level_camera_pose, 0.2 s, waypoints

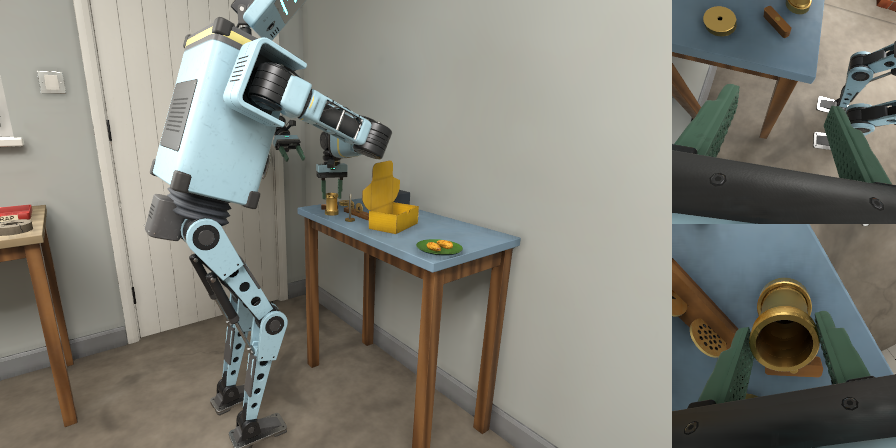R -15 317 1502, 0 100 0, -98 0 -20, 49. L -181 205 1776, 43 64 -64, -83 -1 -56, 70. Base. Camera 1140, 0 28 96, 100 0 0
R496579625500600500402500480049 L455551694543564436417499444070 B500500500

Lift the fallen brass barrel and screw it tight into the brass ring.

R496580625500600499402500520040
